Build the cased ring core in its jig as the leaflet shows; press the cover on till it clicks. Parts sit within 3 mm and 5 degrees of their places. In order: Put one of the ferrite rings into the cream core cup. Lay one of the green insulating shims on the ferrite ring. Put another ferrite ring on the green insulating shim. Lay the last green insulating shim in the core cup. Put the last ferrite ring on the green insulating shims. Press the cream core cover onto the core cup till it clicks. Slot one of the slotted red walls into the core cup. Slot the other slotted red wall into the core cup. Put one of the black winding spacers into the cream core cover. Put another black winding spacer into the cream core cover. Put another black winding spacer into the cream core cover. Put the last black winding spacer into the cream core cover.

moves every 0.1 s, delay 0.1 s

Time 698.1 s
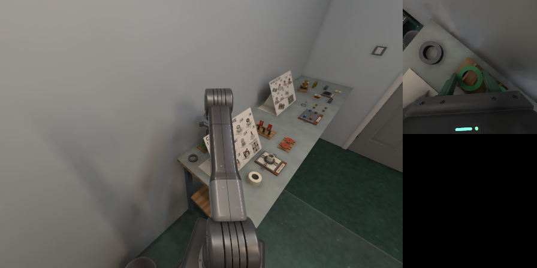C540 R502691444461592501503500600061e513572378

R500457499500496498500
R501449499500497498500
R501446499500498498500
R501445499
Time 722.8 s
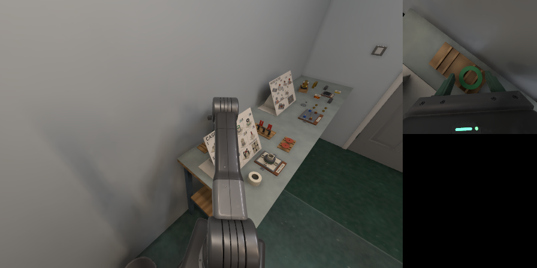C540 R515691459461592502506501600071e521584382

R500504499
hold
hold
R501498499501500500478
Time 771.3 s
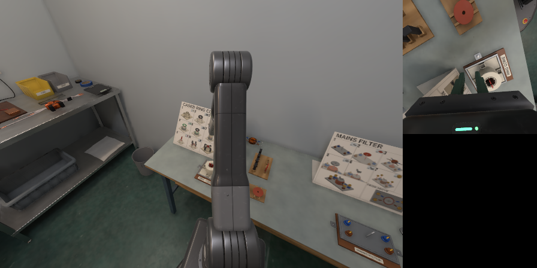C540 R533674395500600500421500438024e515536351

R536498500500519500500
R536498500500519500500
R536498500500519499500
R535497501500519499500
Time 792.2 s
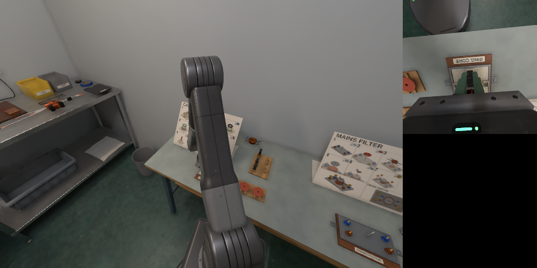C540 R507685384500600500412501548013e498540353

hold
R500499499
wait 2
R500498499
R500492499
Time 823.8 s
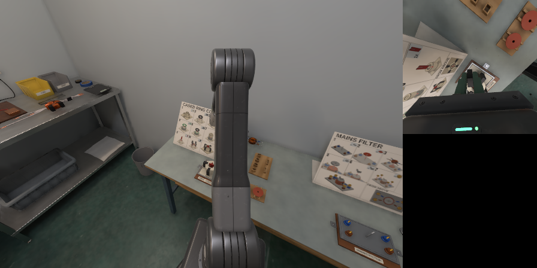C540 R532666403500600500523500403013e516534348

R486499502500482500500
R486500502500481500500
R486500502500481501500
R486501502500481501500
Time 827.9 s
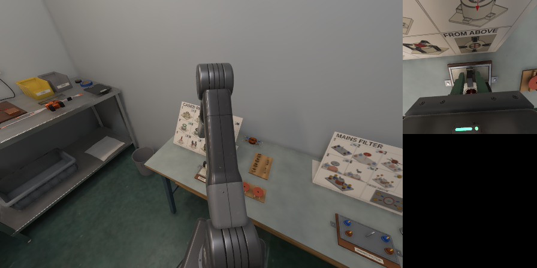C540 R518685405500600500588500452025e507546360

R500493499
R501486498
R501479497
R500473494500500500540
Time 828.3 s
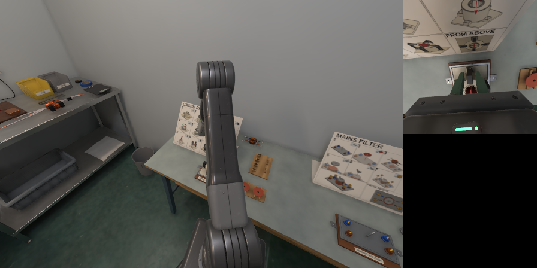C540 R518681404500600500588500452025e507544358

R500468486500500500540
R500465478500500500540
R500463472500500500540
R500464470500500500523
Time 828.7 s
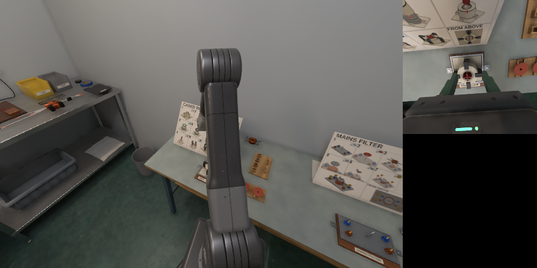C540 R518667398500600500588500452065e508534348

R500471472
R500479477
R500489485
R500497491
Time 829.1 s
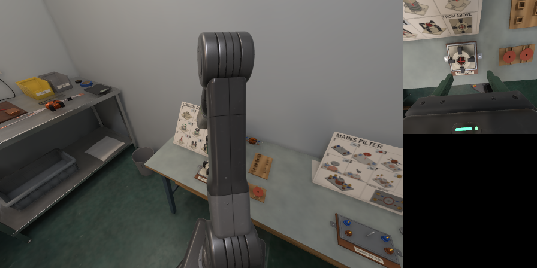C540 R518656388500600501588500452080e509524333

R500501495
hold
hold
hold
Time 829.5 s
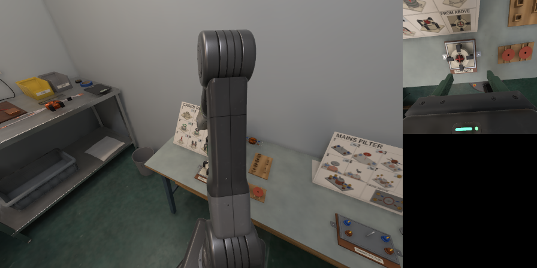C540 R518656386500600500588500452080e509523332

hold
hold
hold
hold
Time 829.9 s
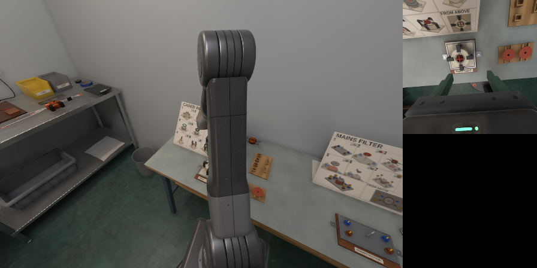C540 R518656386500600500588500452080e509523332

hold
hold
hold
hold
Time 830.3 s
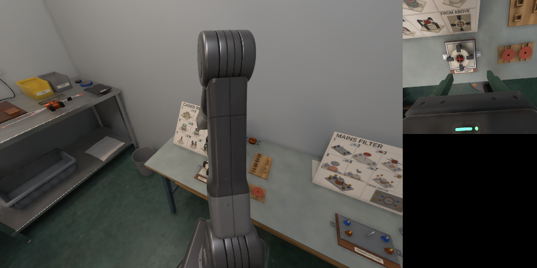C540 R518656386500600500588500452080e509523332

done
